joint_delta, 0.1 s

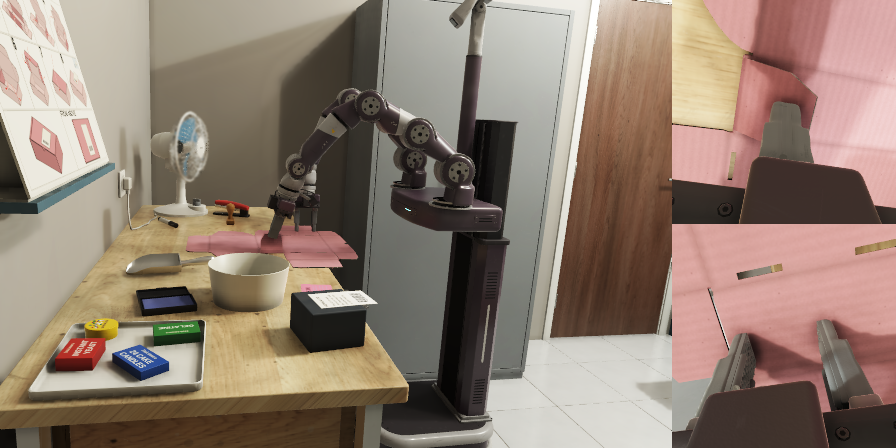R joints 3 33 25 98 22 27 -111, 443 -169 877, 0 17 -99, 100 -1 0, 50. L joints -10 50 2 88 11 23 2, 583 79 913, 27 -13 -95, 2 -99 14, 0. Torso joints 715. Base. Camera 756 1656 1281, -22 -95 -20, -97 22 6

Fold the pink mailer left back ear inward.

R500510502490511502489499 L473535494469404514606500 B500500500
